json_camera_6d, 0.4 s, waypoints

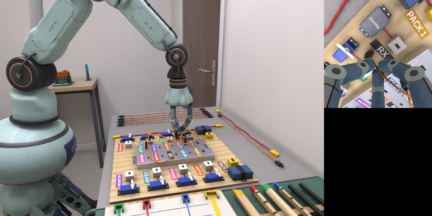R 61 69 766, 4 95 31, 46 26 -85, 5, tips 0 -13 147, 8 5 147, -8 5 147. Base. Camera 367, -4 -95 -31
{"arm": {"position": [0.061, 0.069, 0.766], "rotation": [0.885, -0.179, 0.429, 0.463, 0.260, -0.847], "gripper": 0.005, "thumb": [0.000, -0.013, 0.147], "index": [0.008, 0.005, 0.147], "middle": [-0.008, 0.005, 0.147]}, "base": [0.000, 0.000, 0.000]}

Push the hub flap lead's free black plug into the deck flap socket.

{"arm": {"position": [0.060, 0.080, 0.774], "rotation": [0.886, -0.178, 0.429, 0.463, 0.260, -0.847], "gripper": 0.004, "thumb": [0.000, -0.013, 0.147], "index": [0.007, 0.004, 0.146], "middle": [-0.007, 0.004, 0.146]}, "base": [-0.001, 0.000, 0.000]}
